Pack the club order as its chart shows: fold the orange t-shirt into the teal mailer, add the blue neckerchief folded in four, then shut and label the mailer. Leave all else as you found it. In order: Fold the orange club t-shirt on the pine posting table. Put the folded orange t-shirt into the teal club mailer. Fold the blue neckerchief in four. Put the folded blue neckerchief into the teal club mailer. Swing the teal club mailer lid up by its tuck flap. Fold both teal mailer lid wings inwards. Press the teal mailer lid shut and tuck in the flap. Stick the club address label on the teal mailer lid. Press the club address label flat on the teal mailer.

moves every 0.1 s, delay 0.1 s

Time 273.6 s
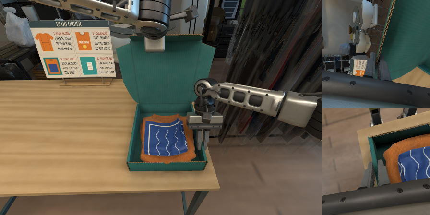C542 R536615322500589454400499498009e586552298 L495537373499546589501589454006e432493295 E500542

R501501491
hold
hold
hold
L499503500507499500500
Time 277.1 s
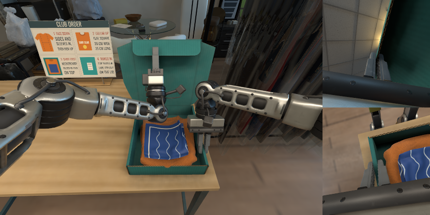C542 R536616319500589454400500498009e588553297 L494545374498427568499568573005e442547307 E500542

hold
hold
L500501500500500500500
hold
hold
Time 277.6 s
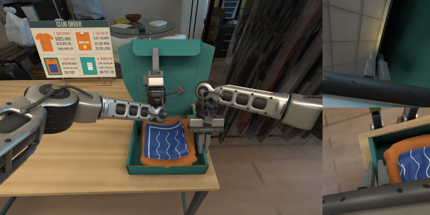C542 R536616319500589454400500498009e588553297 L494545375499423564498564577005e443551306 E500542

L500501500499500500500
L500501500494500500504
L500500498489500500507
L500499497487500500500
L500500497486500500507
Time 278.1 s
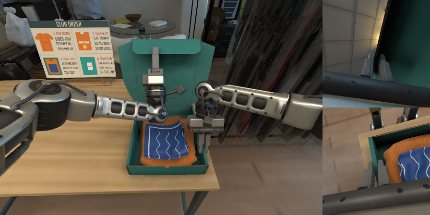C542 R536616319500589454400500498009e588553297 L494545374498431572499572569013e440549306 E500542

L500499496486500499500
L501499495486500499508
L501498495485500500500e488488500
L500498495485500500509e489486500
L500499494487500500500
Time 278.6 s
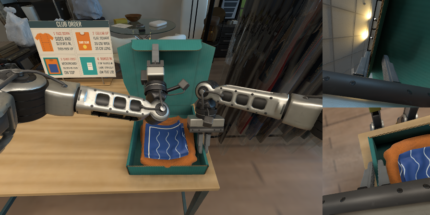C542 R536616319500589454400500498009e588553297 L494544371498454589499589546037e432543306 E500542

L500499492489500500508
L500499491489500500500
L500499491489500500500
L496499489491500499500
L491500487494500499505
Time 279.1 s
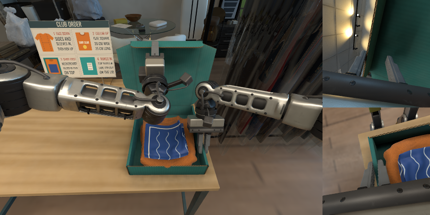C542 R536616319500589454400500498009e588553297 L494544366498474597499597526045e427539306 E500542

L488500486495500500500
L489500487495500500500
L494500492
L498500498499500500500
hold
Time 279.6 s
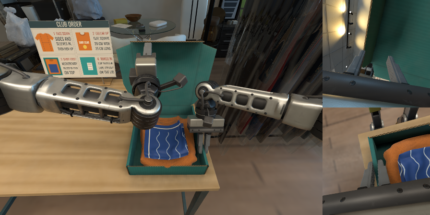C542 R536616319500589454400500498009e588553297 L490544360498482598500598518050e420538304 E500542

hold
R500500500500499500510 L500500497e503496501
R500500500500499500517e499498501 L501501494e502497502
L501501493
R500498500500500500500 L499502493500500499500
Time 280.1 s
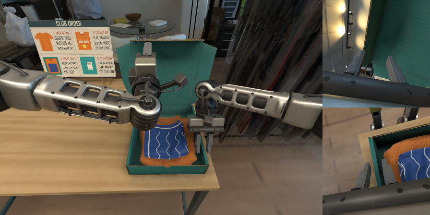C542 R536615319501589454400500498026e588552297 L490544359498482598499598518050e421536304 E500542

R500490500 L496506491497503496500
R500479500500500500504 L492507488494507492500
R500475500 L489508486493508490500
R501476500499501501500 L489509488493508490500
R504481501498506504500 L490508493493508490500
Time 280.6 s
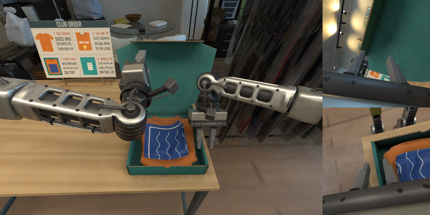C542 R536607319500589454400499498030e589549297 L486548353506491599513599509050e413539301 E500542

R507486502496510506503 L490506498493508490500
R508489503495512508500 L490505500493508491500
R508490503494513508500 L489505501493508491500
R508489503495513508500 L489505501493507491500
R508489503495513509500 L490505500493507491500
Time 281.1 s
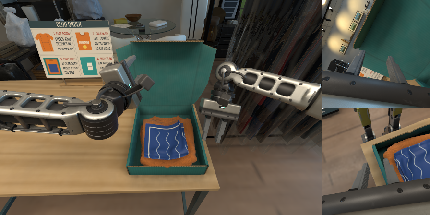C542 R540599321479583449403487519033e596548293 L480551352521502598531595492050e399539293 E500542

R509489503495513509500 L490505500494508491500
R509489504495513508504 L489505500494508491500
R508489504495513508500 L489505500493507491500e480495480
R508489504495513508500 L490505500493507491500
R509488504495513508500 L490504500494508491500
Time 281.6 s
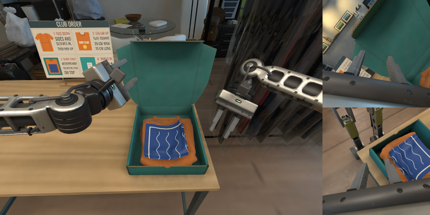C542 R545593322453573450414475544037e603549287 L475554352535509593544586475050e387539282 E500542

R508488504495513508503 L489504500493508491500
R508488505495513508500 L489504500493508491500
R509488506495513509500 L490504500494507492500
R507488510495513509500 L491504502494507492500
R504488514495513508503 L491504504494507491500
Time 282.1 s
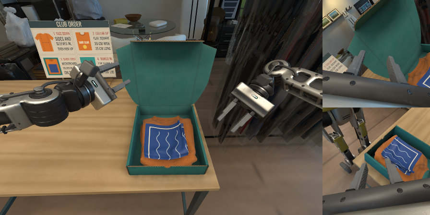C542 R549587325433561457430468564040e610549280 L469556352549513586553575459050e379538271 E500542

R504488516495512508500 L491505505494507492500
R504488516495512508500 L492504505494507492500
R504487516495513508500 L492503505494507492500
R504487516495513508500 L491503505494507492500
R504487517495513509500 L491504505494507491500
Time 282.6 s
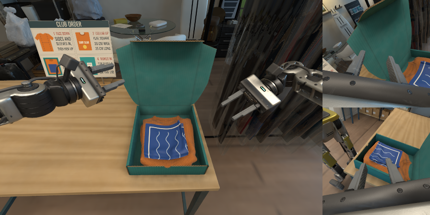C542 R552579334414544472456466583043e611551279 L464558354563514576557559442050e376539265 E500542

R504488517495513509504 L492504505494507491500
R505487517495513508500 L491503505494507492500
R506487517495513508500e504498496 L491502504494507492500
R506487517495513508500 L491503504494507492500
R505487517495513508503 L491503505494507492500
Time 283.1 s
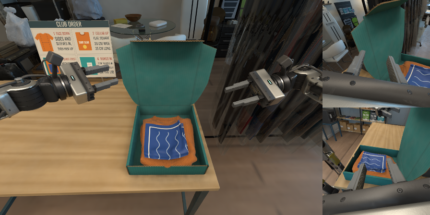C542 R554572344404527492484470594047e612551277 L459560357575511566556541429050e376544263 E500542

R505488518495513508500 L491502505494507491500
R505489518496513508500 L492503505494507492500
R502490518496513508500 L496503507494506493500
R497492517495512508500 L499501509495505493500
R494494517496511508500 L501501509495505494500
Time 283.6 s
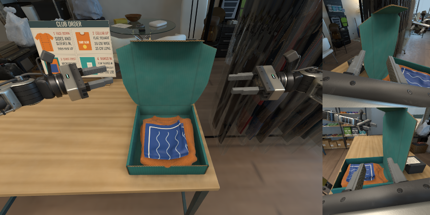C542 R556566354402512514511478597050e614552274 L455561360584506554552524418050e377546266 E500542

R494494518496511507500 L501502509495505494500
R495495518496511507500 L501502509496505494500
R495494518496512507500 L501502510496505494500
R495495518495512507500 L501501510495505494500
R496495516496510507500 L501501509495505494500
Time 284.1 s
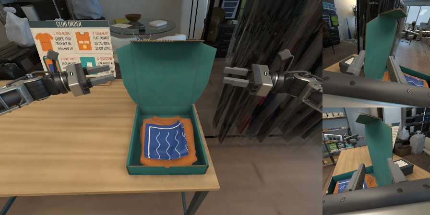C542 R553562363406501535534489593050e613555273 L456562366589500546545511412050e382549273 E500542

R498497510498506504500 L500501505
hold
hold
hold
R494500506499500500500 L505499506499500499500
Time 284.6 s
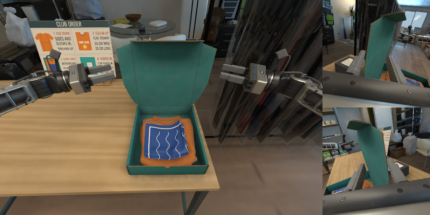C542 R552561367409497542542494591050e613556273 L456562367590498542543506410050e385550276 E500542

R488499512498500500500 L509498512498500499500
R486498515497500500500 L511499514497500500500
R487498514497500500495 L511499513498499500495
R486499510 L513499510499499500500
R485500508500500500491 L515499508499500500495
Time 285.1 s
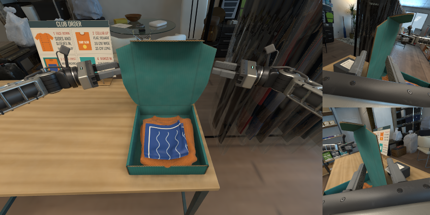C542 R546561373409499541541498591045e608556279 L461561373590498543543503410045e389550281 E500542

R485500507 L516499507
R486500506500501500490 L514500507500499500490
R491500502500505500500 L508500502500495500500
R496500497500509500490 L504500497500491500490
R499500494500511500500 L501500494500489500500
